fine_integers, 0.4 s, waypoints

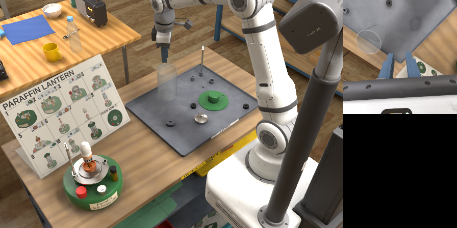R 581 30 281, -1 0 -100, -73 69 1, 22. Base. Camera -321 721 1074, 56 -45 -69, -63 -78 0
58109,2988,28065,12382,-28774,-120,2223,0,0,0

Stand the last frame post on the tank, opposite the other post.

62469,-11466,24892,12160,-28909,-102,2223,10,3,0
